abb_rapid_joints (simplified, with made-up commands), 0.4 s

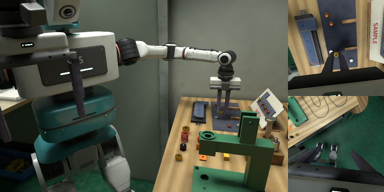R joints 124 38 -91 112 -57 98 -104, 349 -133 306, 0 0 -100, 0 -100 0, 128. L joints 116 110 -117 96 81 -88 -64, 265 622 50, 1 0 -100, 79 62 1, 20. Torso joints 321. Base. Camera 745 -165 485, -77 53 -37, 58 81 -5
T_ROB_R: MoveAbsJ [124.4,37.9,-90.8,111.8,-57.0,98.3,-103.8], v10, fine, tool0;
T_ROB_R: g_MoveTo 128.0;
T_ROB_L: MoveAbsJ [115.8,109.8,-116.6,95.6,81.3,-88.2,-64.1], v10, fine, tool0;
T_ROB_L: g_MoveTo 19.8;
Set_torso [320.6];
Set_base [0.0,0.0,0.0];

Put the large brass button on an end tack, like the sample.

T_ROB_R: MoveAbsJ [124.3,38.0,-90.9,112.0,-57.1,98.1,-103.7], v10, fine, tool0;
T_ROB_L: MoveAbsJ [113.9,122.8,-106.8,100.6,78.2,-95.7,-72.8], v300, fine, tool0;
T_ROB_L: g_MoveTo 15.4;
Set_torso [321.9];
Set_base [-0.3,0.1,0.0];
